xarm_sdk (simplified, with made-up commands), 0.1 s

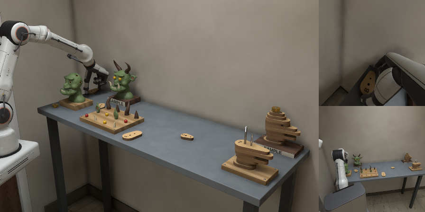R 719 -117 888, 5 20 -98, 98 -21 0, 63, tips 22 8 177, 21 123 178, 9 61 96, -14 57 86, -30 57 77. Base. Camera -1061 -1113 1513, 89 29 -35, 31 -95 -1
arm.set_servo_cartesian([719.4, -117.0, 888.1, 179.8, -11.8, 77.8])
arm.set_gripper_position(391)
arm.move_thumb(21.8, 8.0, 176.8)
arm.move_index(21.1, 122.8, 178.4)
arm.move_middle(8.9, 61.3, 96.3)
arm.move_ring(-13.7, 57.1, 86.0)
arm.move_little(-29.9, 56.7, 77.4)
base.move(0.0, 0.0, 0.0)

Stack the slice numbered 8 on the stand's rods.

arm.set_servo_cartesian([718.5, -119.4, 916.5, 179.8, -12.6, 77.6])
arm.set_gripper_position(299)
arm.move_thumb(21.8, 14.9, 177.1)
arm.move_index(21.4, 116.3, 178.5)
arm.move_middle(8.9, 62.0, 93.4)
arm.move_ring(-13.8, 57.9, 83.2)
arm.move_little(-29.9, 57.5, 75.3)
base.move(0.2, -0.2, 0.0)
